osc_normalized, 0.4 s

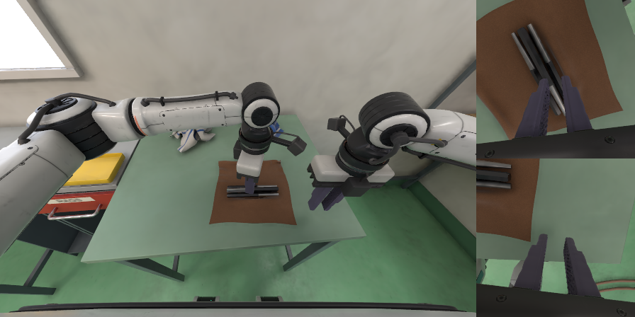R 336 -212 927, 0 0 -100, -2 -100 0, 25. L 401 -37 913, 1 0 -100, -96 27 -1, 19. Base. Head 0 48. Camera 149 0 1315, 67 0 -74, 0 -100 0

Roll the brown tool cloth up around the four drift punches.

[-0.061, 0.109, -0.047, -0.001, -0.002, -0.014, 0.61, -0.145, 0.160, 0.019, 0.003, -0.002, -0.447, 0.66, 0.000, 0.000, 0.000, 0.000, 0.000]
